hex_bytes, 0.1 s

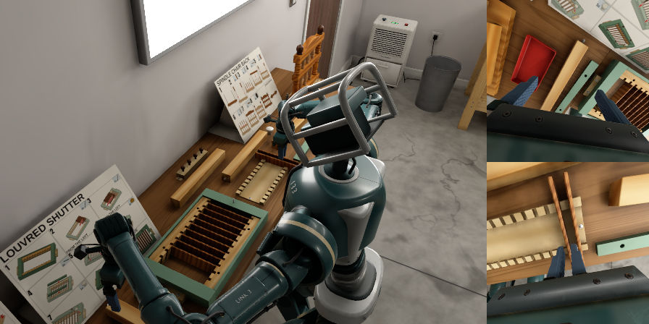R 180 1008 1303, 1 100 0, 47 -1 89, 13. L -269 889 604, 0 100 0, 21 0 98, 110. Base. Camera 1075, 2 63 78, 100 -3 0

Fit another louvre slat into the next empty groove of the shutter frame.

8007FF861800800800E22800800800800800800000800800800
